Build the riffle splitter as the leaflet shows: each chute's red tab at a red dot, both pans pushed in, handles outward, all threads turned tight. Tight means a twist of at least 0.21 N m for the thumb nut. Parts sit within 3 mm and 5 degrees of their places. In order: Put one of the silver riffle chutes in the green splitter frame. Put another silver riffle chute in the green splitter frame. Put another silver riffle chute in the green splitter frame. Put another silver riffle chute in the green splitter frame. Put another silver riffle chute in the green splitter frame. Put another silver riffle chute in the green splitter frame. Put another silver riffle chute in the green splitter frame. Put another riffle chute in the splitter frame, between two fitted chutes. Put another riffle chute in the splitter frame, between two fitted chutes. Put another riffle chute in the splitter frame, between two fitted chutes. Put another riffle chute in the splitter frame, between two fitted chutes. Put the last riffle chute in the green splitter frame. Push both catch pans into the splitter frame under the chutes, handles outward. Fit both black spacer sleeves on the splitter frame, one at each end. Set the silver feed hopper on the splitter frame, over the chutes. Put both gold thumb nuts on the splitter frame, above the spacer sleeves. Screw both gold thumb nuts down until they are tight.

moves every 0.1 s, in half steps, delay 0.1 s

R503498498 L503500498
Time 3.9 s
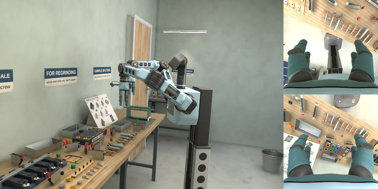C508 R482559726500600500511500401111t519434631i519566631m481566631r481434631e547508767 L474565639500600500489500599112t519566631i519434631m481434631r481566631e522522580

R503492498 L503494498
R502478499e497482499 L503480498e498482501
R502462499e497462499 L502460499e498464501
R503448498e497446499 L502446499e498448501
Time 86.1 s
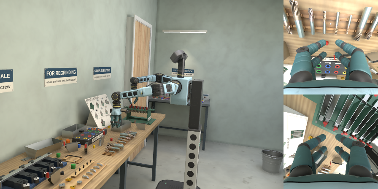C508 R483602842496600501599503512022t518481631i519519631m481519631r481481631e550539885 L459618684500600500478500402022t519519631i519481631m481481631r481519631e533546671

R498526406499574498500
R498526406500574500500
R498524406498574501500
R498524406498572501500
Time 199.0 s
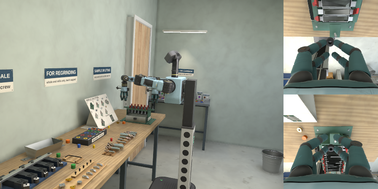C508 R459598869500600500528500596012t519485631i519514631m481515631r481486631e532550891 L539598845500600500528500596016t518514631i519482632m481488630r481511630e499539780

R505510509 L505512509r500501501
R508516514m500480491r500520491 L506518518t500498499i500505498m500500501
R508518518498500501500 L507522519501500502500i500504499r500499500
R507516517 L506518518i500503499r500500499
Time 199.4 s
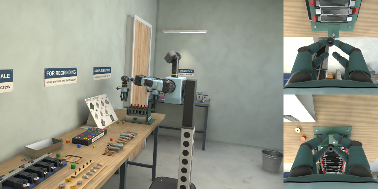C508 R460600871500600500528500596012t519485631i519514631m481515631r481485631e533551892 L539600847500600500528500596016t518514631i519483631m481487631r481512631e500540782

R506510510m500479491 L504512511m500499500
R504506502 L505506504m500500499
Lt500497499i500505498m500501499r500499500
Lt500495498i500508497m500505498r500495499
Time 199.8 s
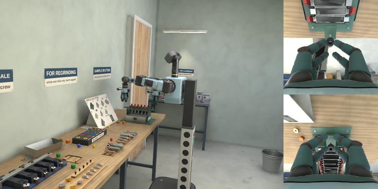C508 R460602873500600499528501596012t519485631i519514631m481515631r481485631e534552894 L540602850499600500528500596016t518514631i519482631m481488630r481512630e501541784

Lt500493498i500511497m500507498r500493498
Li500511497m500506498
Li500510497
R503498498r500520490 L501500497t500496499i500507498m500498500r500501500
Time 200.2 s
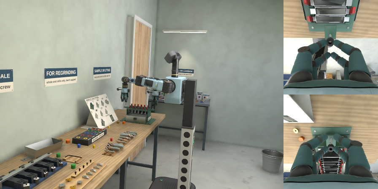C508 R460602873500600499528501596012t519485631i519514631m481515631r481485631e534552894 L540602850499600500528500596014t518513631i519483631m481493629r481507629e501541784

R503500498 L501502497t500497499i500505498m500497501r500503501
R502504499 L501506497t500498499i500504498m500496501r500504501
R502510499 L501512497i500503499m500496501r500504501
R502516499 L501516497i500503499r500503501
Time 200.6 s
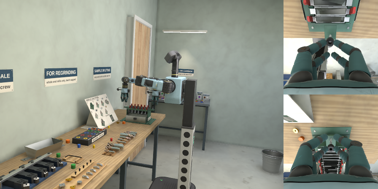C508 R460603873500600499528501596012t519485631i519514631m481515631r481486631e534553894 L540603850499600501528500596015t518514631i519482631m481490629r481510629e501541784

R502520496 L501520497i500505498m500499500r500501500
R502522496 L502524499t500495498i500509497m500504499r500496499
R502530496 L502532499t500494498i500511497m500506498r500494498
R503538498m500478491 L502538499t500493498i500511497m500507498r500494498
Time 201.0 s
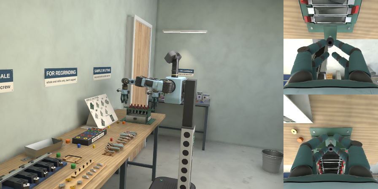C508 R460607873500600499528501596012t519485631i519514631m481515631r481486631e534554894 L540607850499600500528500596015t518514631i519483631m481490629r481510629e501543784

R503540498 L501540497i500510497m500504499
R503536498 L502534496t500495498i500508497m500501500r500499500
R503522498 L502524496t500496499i500506498m500498501r500502501
Lt500497499i500505498m500497501r500503501
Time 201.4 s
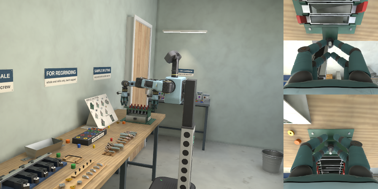C508 R460613873500600499528501596012t519485631i519514631m481514631r481485631e534557894 L540614850499600500528500596014t518513631i519483631m481493629r481507629e502546785

Lt500498500i500504499m500496501r500504501
Rm500479490 Li500503499m500496501
Lt500499499r500503501
Li500502499m500497501
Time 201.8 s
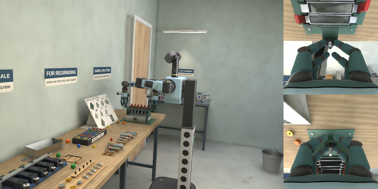C508 R460614873500600499528501596012t519485631i519514631m481514631r481485631e534557894 L540614850499600501528500596015t518514631i519482631m481489630r481511630e502546785

Rt500488500i500512500m500491493r500509493 L502498496t500499500i500501500m500499500r500501500
R502494496m500493493r500507494 L502494496t500500501i500501500m500501500r500499500
R502492496t500491500m500495494r500505495 Lt500502500i500498500m500499499r500501499
Rm500497496r500504496 L502494499t500504500i500496500m500497500r500503500
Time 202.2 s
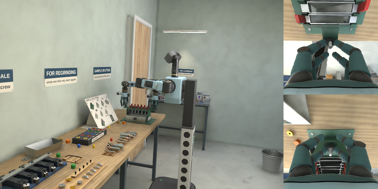C508 R460614873500600499528501596031t519475631i519523631m481515629r481484629e534558894 L540614850499600500528500596017t518515632i519482631m481488630r481511630e502546785

R502482496m500499498r500502498 L502484499t500511500i500489500m500489501r500511501
R501462497m500501499r500500499 L501464497t500510500i500492500m500488501r500512501
R503436489498494501500m500502500r500498500 L495438491i500496500r500510501
R505414474500480500500m500504501r500496501 L485410479500496500500r500506501
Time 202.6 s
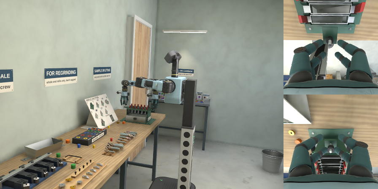C508 R460610873500600499528501596035t519474631i519526631m481517627r481483628e534556894 L540610850499600501528500596035t518525631i519473631m481478631r481521631e501545785

R508424454500460500500m500505502r500495502 L467414456500488500500m500497501
R510456434502442499500m500507503r500493503 L445442430500480500500m500498500r500502500
R509496421502432499500m500506503r500494503 L426480409500474500500
R510522415500426500500m500505502r500495502 L415506399498472501500r500501500
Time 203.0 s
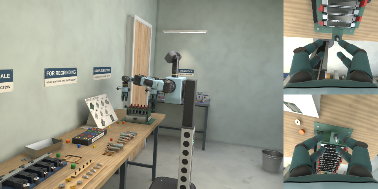C508 R461599865500600499504501600035t519474631i519526631m481522630r481478630e533551893 L534598842499600501521499598037t518526631i519473631m481474631r481525631e497539777

R510534415500424500500 L411520397497470499500
R513536416500424500500 L413524396497470499500
R513538416500424500500 L416526396497470499500
R513538416500424500500 L416526396498470501500
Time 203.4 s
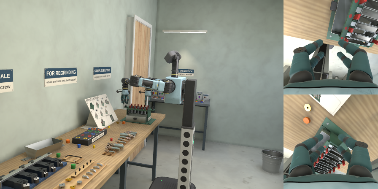C508 R462605851500600500460500592035t519474631i519526631m481526631r481474631e531553888 L518601825499600501504499600037t518526631i519473631m481474631r481526631e490539757

R513538416500426500500 L415528395498470501500
R511538417500426500500 L413526396498470501500
R511534424500432500500 L413526396497470499500
R510528438500444500500 L414526397497470499500
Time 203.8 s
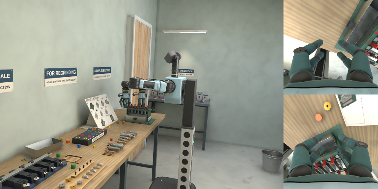C508 R464612837500600500424500565035t519474631i519526631m481526631r481474631e528556881 L503605808499600501486499599037t518526631i519473631m481474631r481526631e490542735

R508518458498460501500 L414528397498470501500
L415526399498470501500
L415526399498470501500
R504500500 L415526399498470501500
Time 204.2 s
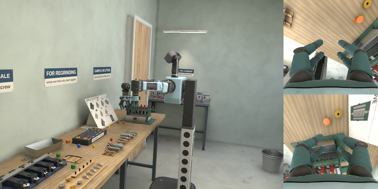C508 R465615830500600500412500547035t519474631i519526631m481526631r481474631e527557876 L488609790500600501469499595037t518526631i519473631m481474631r481526631e495545716

R503500501500500500500 L415526399498470501500e540506437
L414526397498470501500
L412524398498470501500
L413524400498470501500
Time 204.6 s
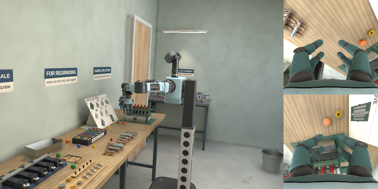C508 R465615829500600500412500547035t519474631i519526631m481526631r481474631e527557875 L473614773500600500453500588037t518526631i519473631m481474631r481526631e502547704

R504498502 L415524399498470501500
L415524399498470501500
L415524399498470501500
L413524400499470503500
